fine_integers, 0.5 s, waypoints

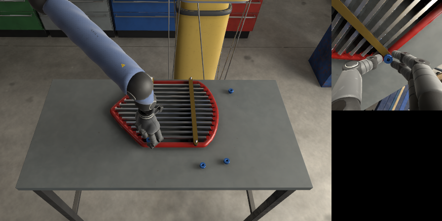R 717 -299 920, 0 0 -100, 71 70 0, 22, tips 0 -23 176, 15 22 178, -15 22 178. Base. Camera 1266 -232 1881, -59 1 -81, -1 100 1
71734,-29883,92009,12121,28943,-11,2190,0,-2274,17591,1517,2167,17767,-1517,2165,17769,0,0,0

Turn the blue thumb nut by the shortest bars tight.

72073,-29956,92032,-2653,31273,-83,2408,0,-2406,17592,1517,2256,17759,-1517,2256,17769,3,3,5
